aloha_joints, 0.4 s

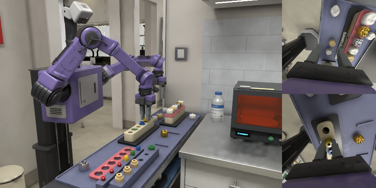R joints 149 -15 40 98 5 -58 168, 415 53 78, 0 1 -100, 97 -24 0, 21. L joints 131 70 61 119 -37 -113 -18, 427 290 138, 0 0 -100, 98 -18 0, 55. Torso joints 748. Base. Camera 716 -1052 445, -28 94 -21, 96 28 -1
[2.278, 1.217, 1.072, 2.069, -0.639, -1.972, -0.306, 0.59, 2.609, -0.266, 0.694, 1.705, 0.080, -1.015, 2.933, 0.22, 0.748, 0.000, 0.000, 0.000]

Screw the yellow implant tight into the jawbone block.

[2.279, 1.216, 1.073, 2.068, -0.638, -1.972, -0.306, 0.59, 2.531, -0.181, 0.765, 1.697, -0.083, -1.069, 2.590, 0.38, 0.748, 0.000, 0.000, 0.000]
